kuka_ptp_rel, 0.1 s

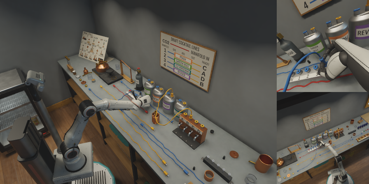R joints -22 30 90 78 32 -40, 713 451 865, -9 82 -57, 100 8 -4, 4, tips 25 47 154, 26 80 157, 9 64 89, -14 61 79, -32 59 72. Torso joints 298. Base. Camera 446 -939 2029, 13 78 -61, 98 -21 -6

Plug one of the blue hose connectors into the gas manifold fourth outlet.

PTP_REL {A1 -0.07, A2 0.13, A3 0.06, A4 0.42, A5 -0.08, A6 -0.39}
GRIP(0.0)
